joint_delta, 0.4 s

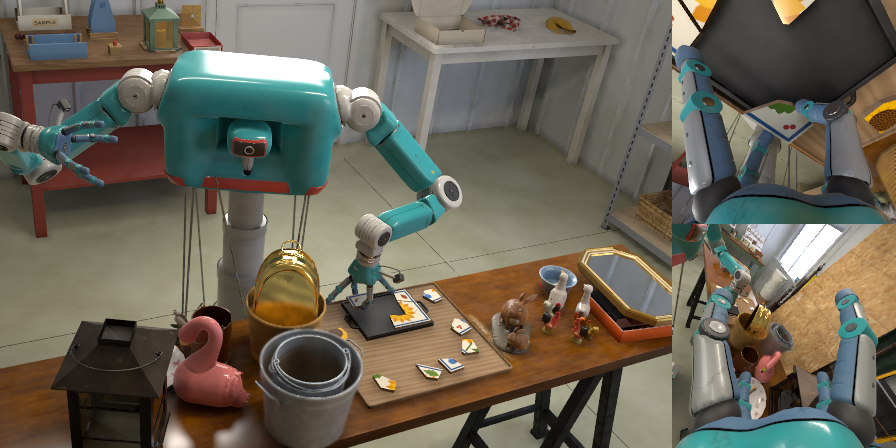R joints 8 49 26 116 132 -78 48, 352 -310 439, 20 98 -7, 98 -20 -5, 126, tips 0 -73 123, 72 0 123, 0 72 123, -72 0 123. L joints 7 50 -32 124 -131 97 67, 275 309 43, -7 -2 -100, 94 34 -8, 39, tips 0 26 124, 92 0 112, 0 -27 123, -90 0 113. Torso joints 499. Base. Camera 1856 43 1215, -85 10 -51, 5 99 11

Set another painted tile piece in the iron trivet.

L496494491485483486497485t500497500i500500500m500505499r500500500 B500500500
